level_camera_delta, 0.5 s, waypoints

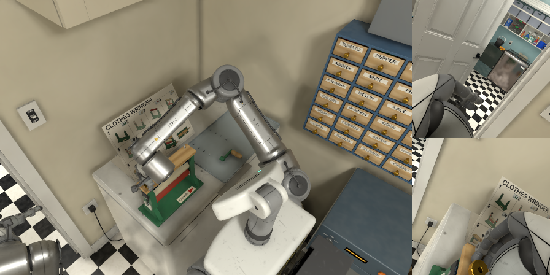R -206 877 585, 1 100 -1, -57 1 82, 20, tips 16 32 134, 26 68 135, 7 69 135, -11 46 60. L -546 748 414, 1 44 90, 100 -7 3, 104, tips 9 10 133, 25 -112 135, 6 -113 135, -11 -113 131. Base. Camera 1124, 1 73 68, 100 -1 0

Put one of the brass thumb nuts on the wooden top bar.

R498500500501621499485t498514496i498492497m499492497r500500500 L500500500500500500500m500500500 B500500500
